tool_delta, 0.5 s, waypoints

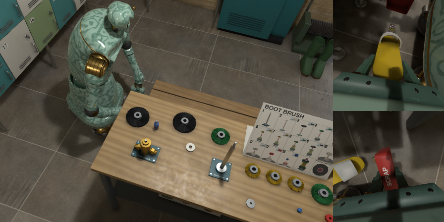R -214 1788 1109, 2 100 1, -22 2 -98, 34. L -150 1808 1383, -11 85 -51, -98 0 21, 73. Base. Camera 1994, 5 82 58, 100 -6 0

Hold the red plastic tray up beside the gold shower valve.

R500500500500500500491 L494501514500499500493 B500500500
